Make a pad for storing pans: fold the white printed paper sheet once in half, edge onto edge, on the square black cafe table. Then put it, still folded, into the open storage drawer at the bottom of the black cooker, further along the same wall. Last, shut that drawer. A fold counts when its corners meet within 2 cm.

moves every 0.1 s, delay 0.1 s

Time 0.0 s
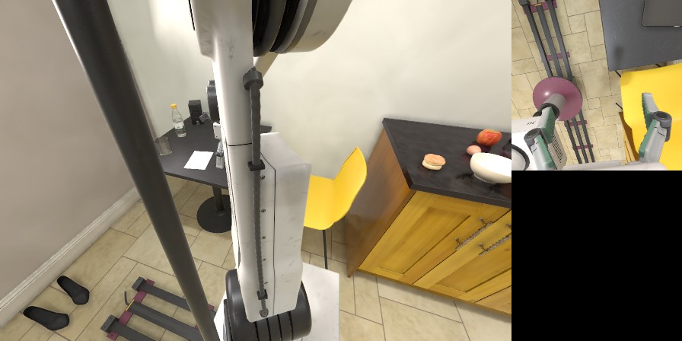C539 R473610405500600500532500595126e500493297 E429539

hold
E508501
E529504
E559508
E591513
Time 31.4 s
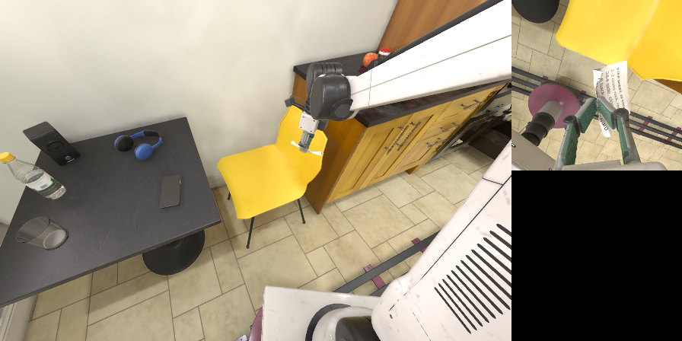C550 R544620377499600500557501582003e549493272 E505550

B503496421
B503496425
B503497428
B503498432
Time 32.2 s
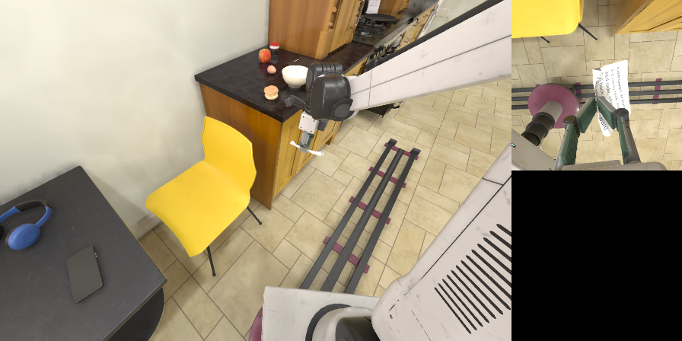C550 R544620376499600500557500582003e549493272 E505550

B502499456
B502499463
B501499469
B501500476
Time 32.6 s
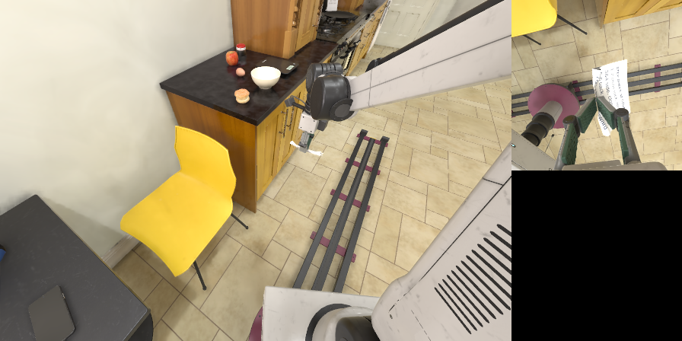C550 R544620376500600500557500582003e549493271 E505550

B501500482
B500499489
hold
B502499500
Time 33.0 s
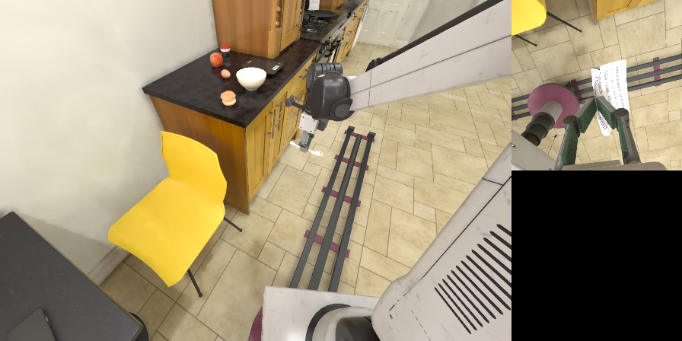C550 R544620376500600500557500582003e549493271 E505550

B507497501
B512495500
B517493500
B522491500
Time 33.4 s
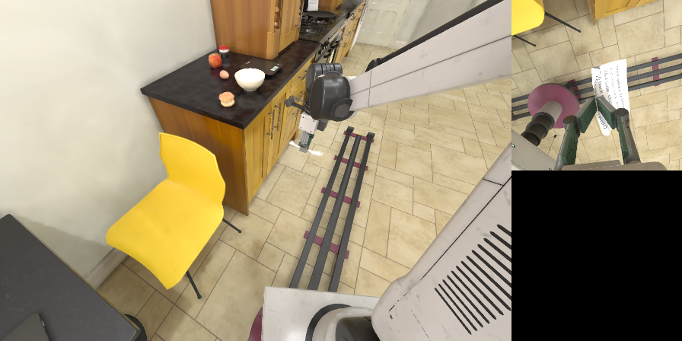C550 R544620376500600500557500582003e549493272 E505550

B527488500
B531486499
B535485499
B539483500
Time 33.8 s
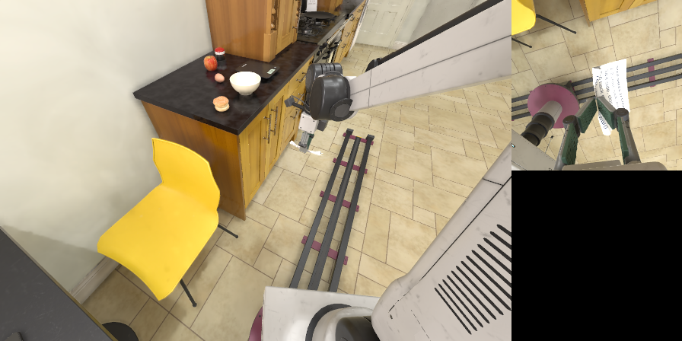C550 R544620376500600500557500582003e549493272 E505550

B543481500
B547480500
B550478500
B553476500
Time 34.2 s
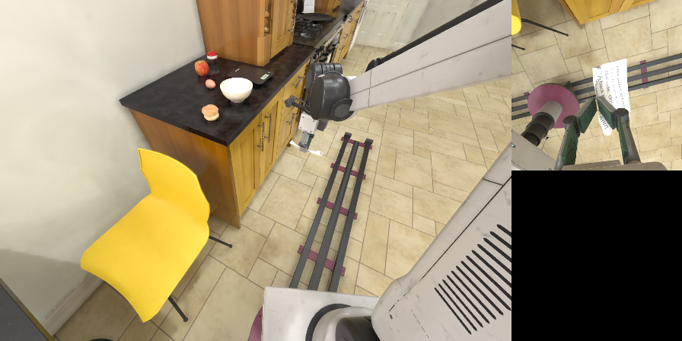C550 R544620376500600500557500582003e549493271 E505550

B557476500
B560475500
B561473500
B563472499
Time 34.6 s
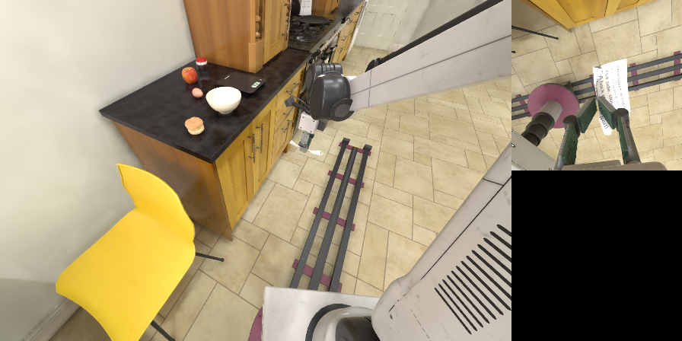C550 R544620376500600500557500582003e549493271 E505550

B565472499
B566471500
B567471500
B568471500
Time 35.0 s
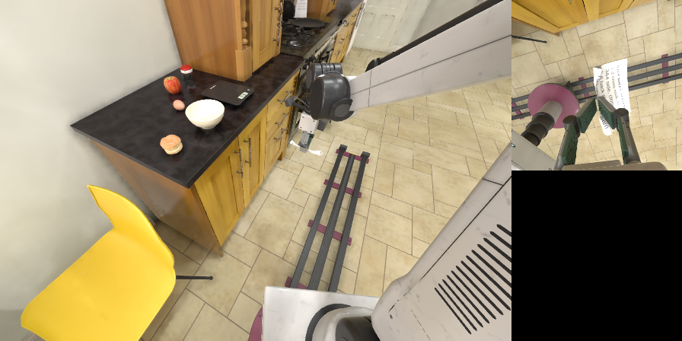C550 R544620376500600500557500582003e549493271 E505550

B568470500
B568470500
B567471500
B566472500
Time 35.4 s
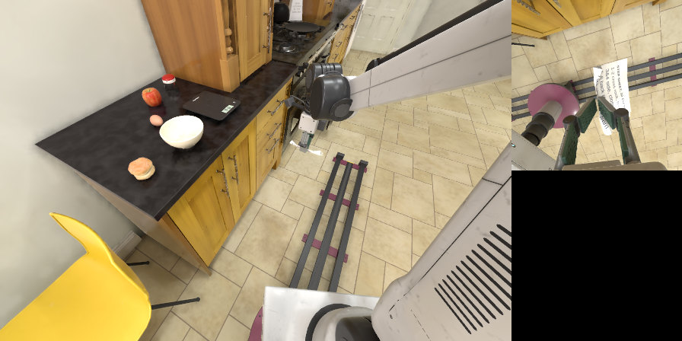C550 R544620376500600500557500582003e549493272 E505550

B565472499
B564472499
B562473500
B560474500
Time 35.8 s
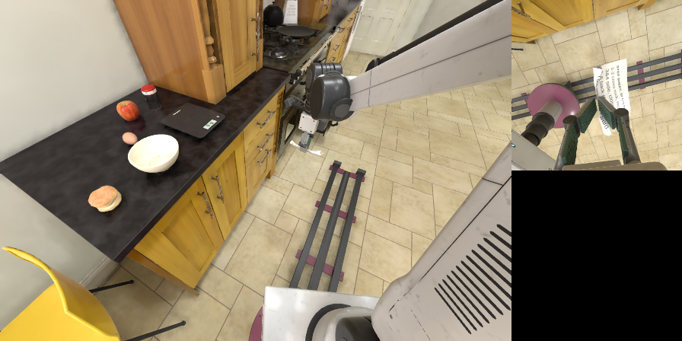C550 R544620376500600500557500582003e549493271 E505550

B557476500
B554477500
B551478500
B547479500
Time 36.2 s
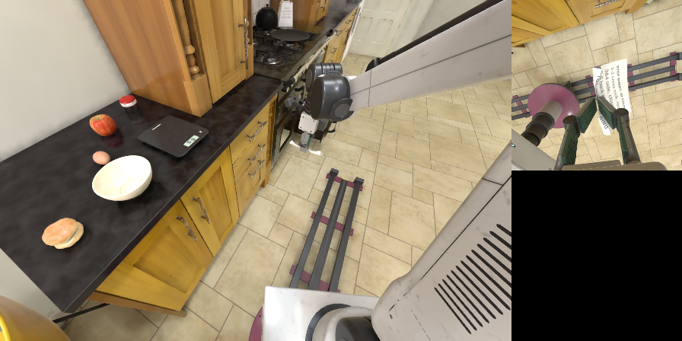C550 R544620376500600500557500582003e549493271 E505550

B544481500
B540483500
B536484500
B531487499
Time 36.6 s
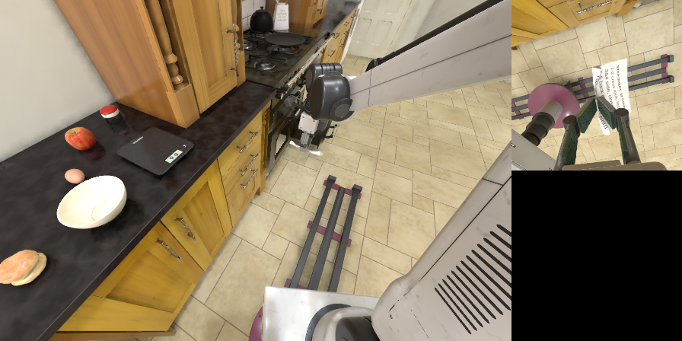C550 R544620376500600500557500582003e549493271 E505550

B527489499
B522490500
B518492500
B513495500
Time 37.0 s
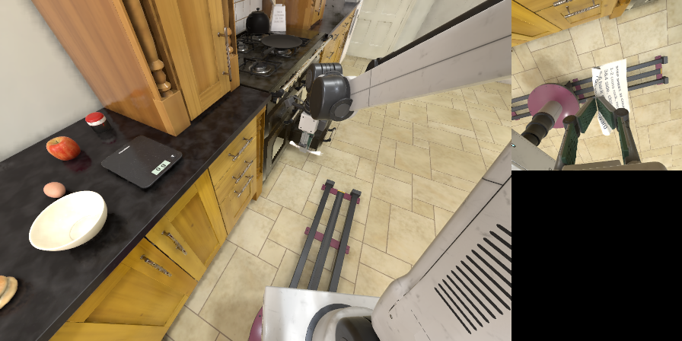C550 R544620376500600500557500582003e549493271 E505550

B508497500
hold
B503498500
B506497500
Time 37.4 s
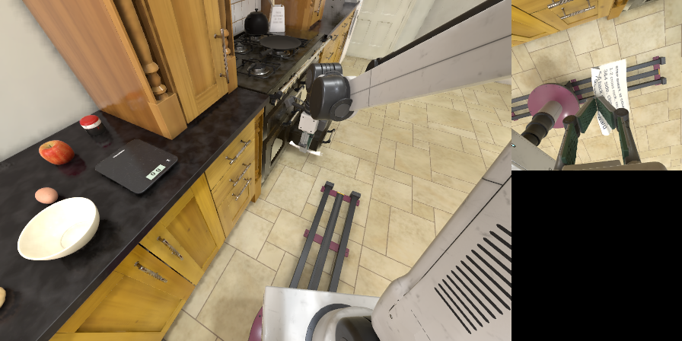C550 R544620376500600500557500582003e549493271 E505550

B512495500
B517493501
B522490501
B527488500
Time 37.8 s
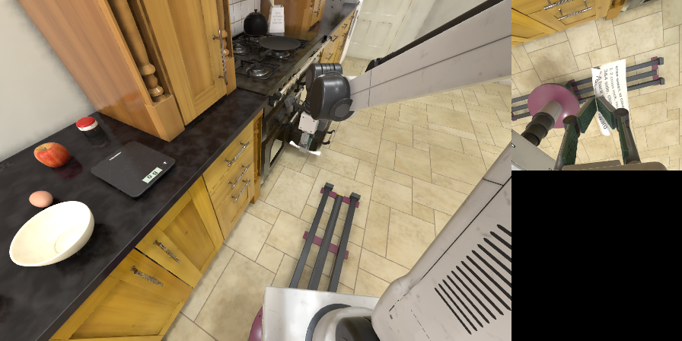C550 R544620376500600500557500582003e549493272 E505550

B532487500
B535485500
B539483501
B543481501
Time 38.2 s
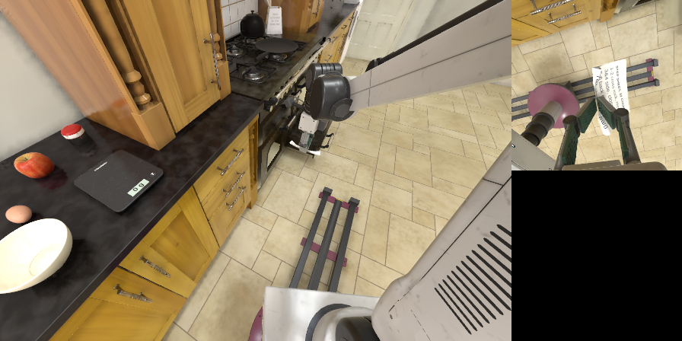C550 R544620376500600500557500582003e549493271 E505550

B547479501
B551479500
B554477500
B556475501
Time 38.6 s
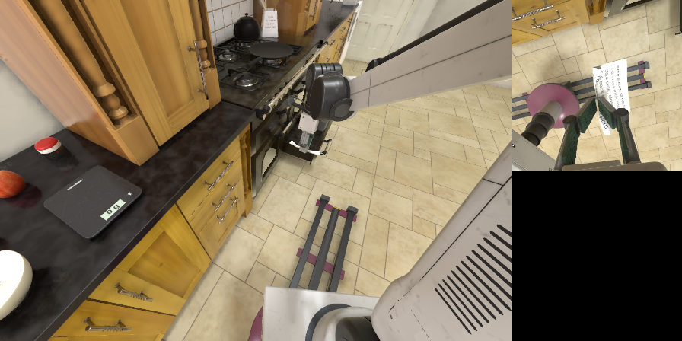C550 R544620376500600500557500582003e549493272 E505550

B559474501
B561473501
B563473501
B565472501
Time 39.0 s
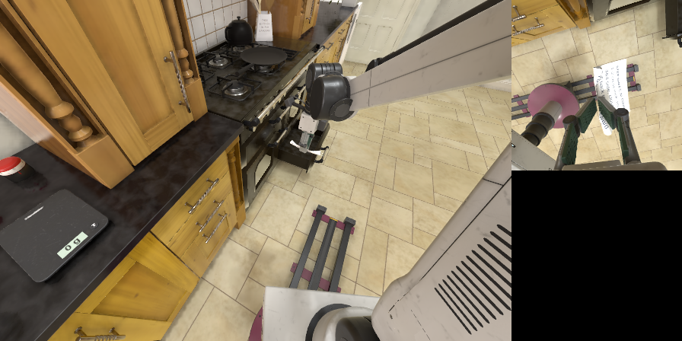C550 R544620376500600500557500582003e551493275 E505550

B566471501
B567470500
B568470500
B568471501
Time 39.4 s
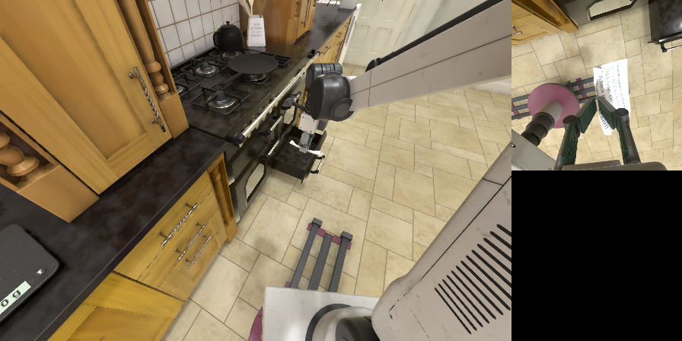C550 R544620376500600500557500582003e549493271 E505550

B568470501
B567470501
B566471501
B565471501
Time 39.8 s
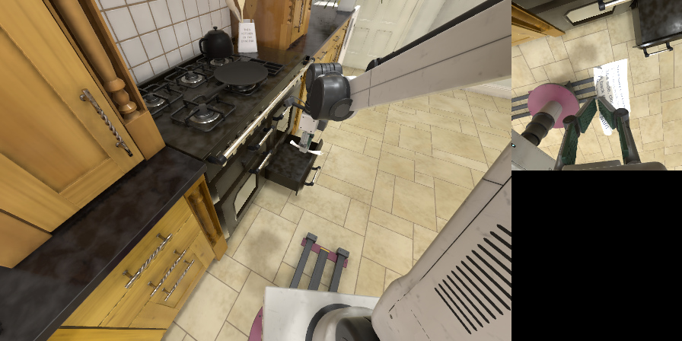C550 R544620376500600500557500582003e549493271 E505550

B564472501
B562473501
B559473501
B556475500
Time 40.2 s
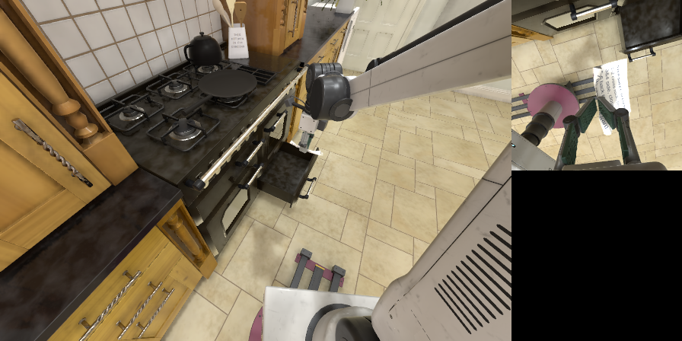C550 R544620376500600500557500582003e549493271 E505550

B554476500
B551477501
B547479501
B543481501
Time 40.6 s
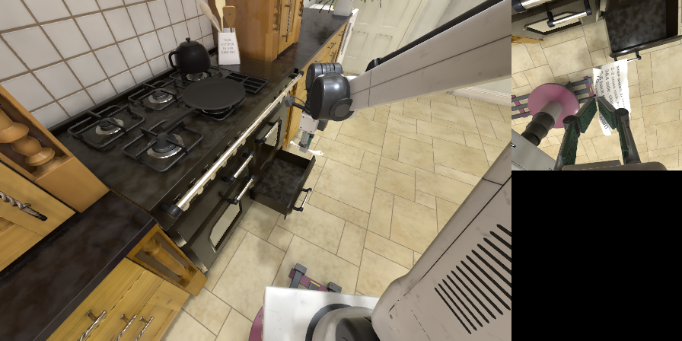C550 R544620376500600500557500582003e549493272 E505550

B540482500
B536484500
B531486500
B526488501
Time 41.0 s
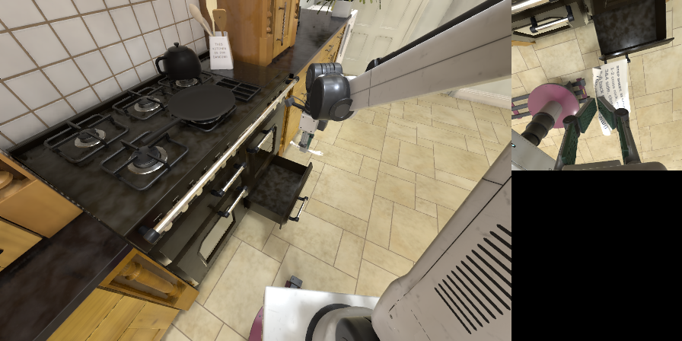C550 R544620376500600500557500582003e549493271 E505550

B522490501
B518492500
B513494500
B508496500
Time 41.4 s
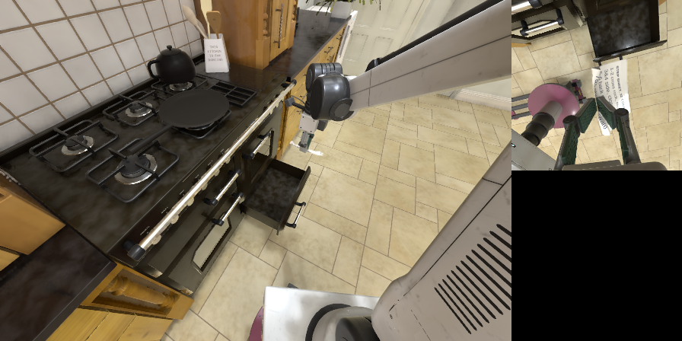C550 R544620376500600500557500582003e549493271 E505550

hold
hold
hold
hold
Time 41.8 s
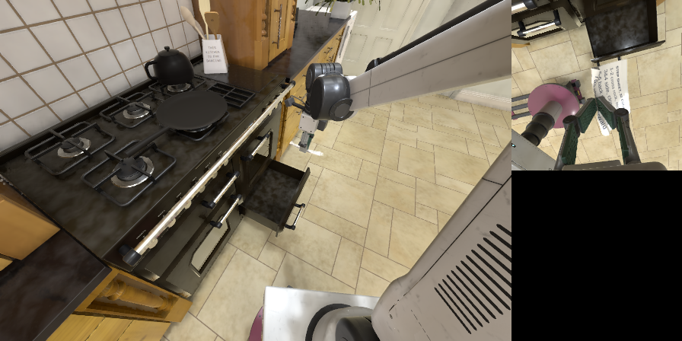C550 R544620376500600500557500582003e549493272 E505550

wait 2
R500501500
R500505500e500505500
R500511500e500511500
R500518500e500519500
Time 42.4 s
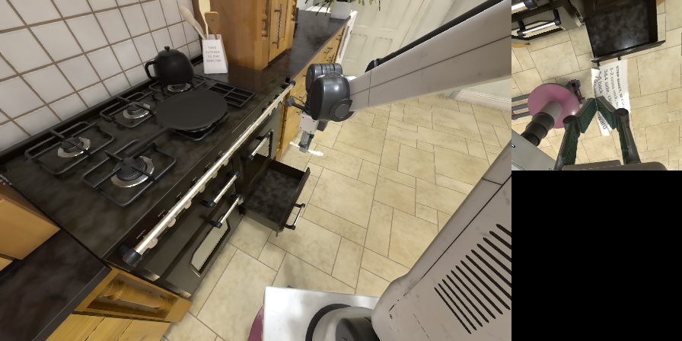C550 R544620376500600500557500582003e549493272 E505550

R500524500e500524500
R500531500e500528502
R500533500e500529504
R500532500e500529502
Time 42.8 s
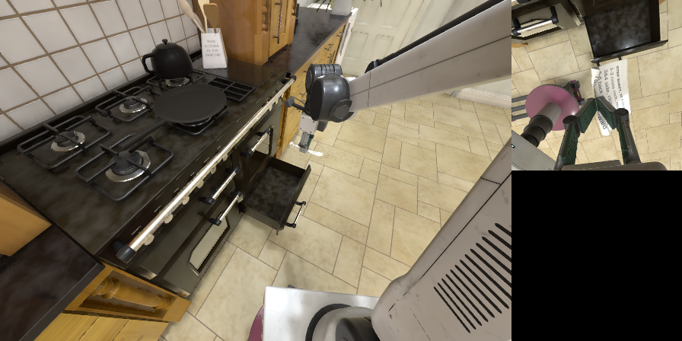C550 R544621376500600500557500582003e549492272 E505550

R500531500e500529502
R500529500e500529501
R500529500e500529500
R500529500e500529500
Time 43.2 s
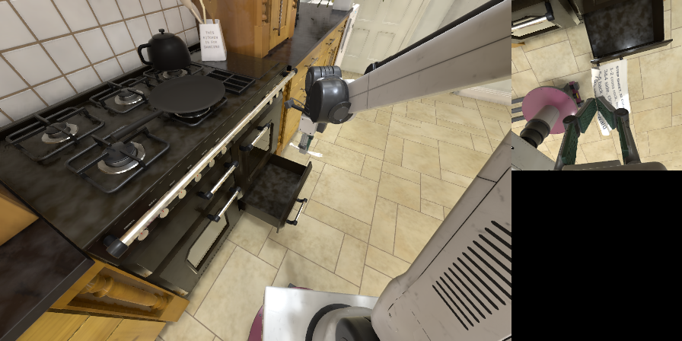C550 R544622376500600500557500582003e549492273 E505550

R500529500e500529500
R500529500e500529500
R500528500e500529500
R500528500e500529499
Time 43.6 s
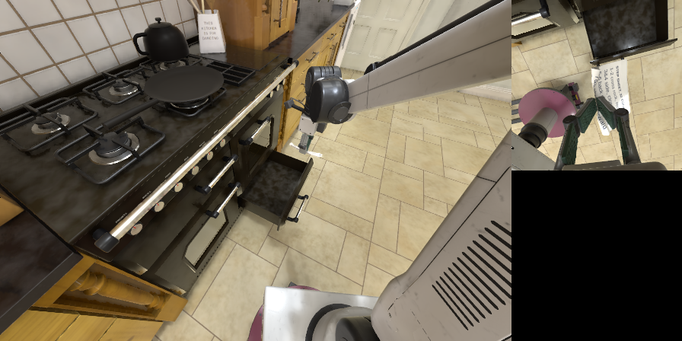C550 R544622376500600500557500582003e549492273 E505550

R500529500e500529500
R500529500e500529500
R500528500e500528500
R500527500e500527499
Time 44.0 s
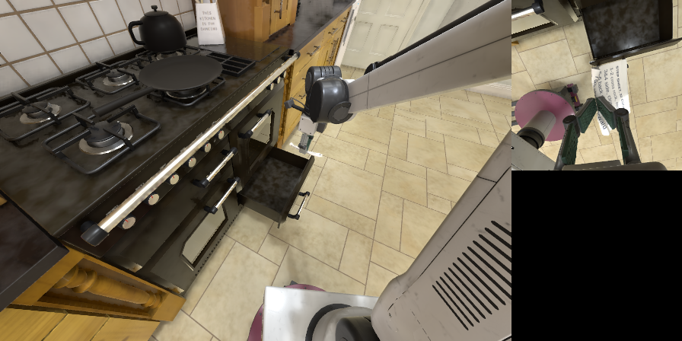C550 R544622376500600500557500582003e549493273 E505550

R500526500e500527499
R500525500e500527498
R500521500e500526495
R500515500e500520496
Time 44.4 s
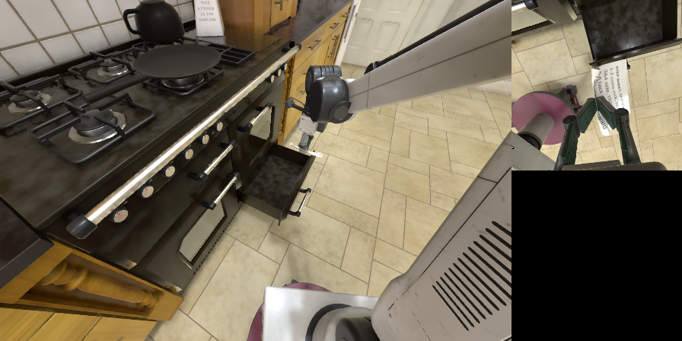C550 R544621376500600500557500582003e549492273 E505550

hold
hold
hold
hold
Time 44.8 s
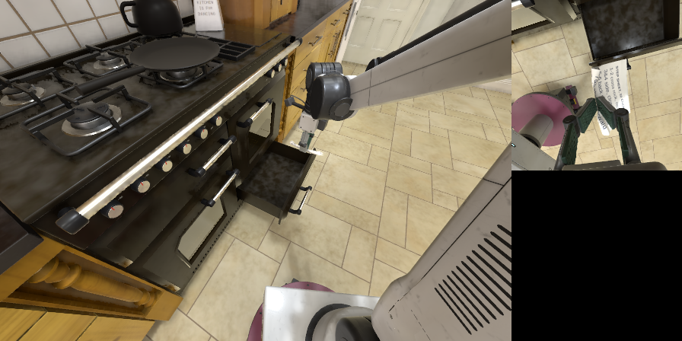C550 R544620376500600500557500582003e549493271 E505550

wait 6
R499508503
R497517507501499500500
R494532514503499500500
R491545519504499499500
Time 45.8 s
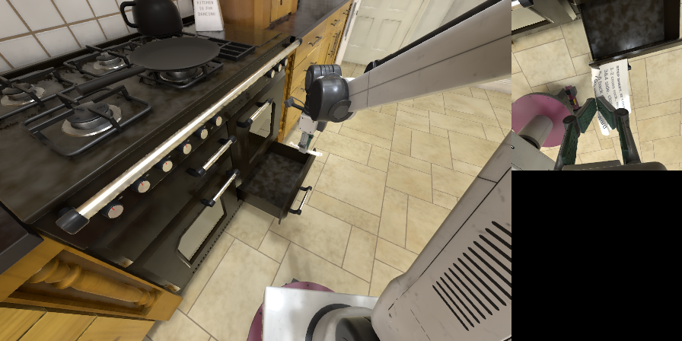C550 R544622377500600500556500583003e549493273 E505550

R489556525505498499500
R487562528505498499500
R487564529506498500500
R487565529506498500500
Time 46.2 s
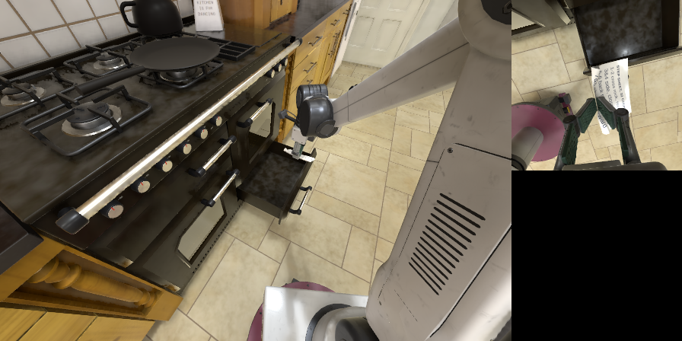C550 R540638385501600505555495583003e547499288 E505550

R487565529506498500500
R487566529506498499500
R487566529506498499500
R487566529506498499500
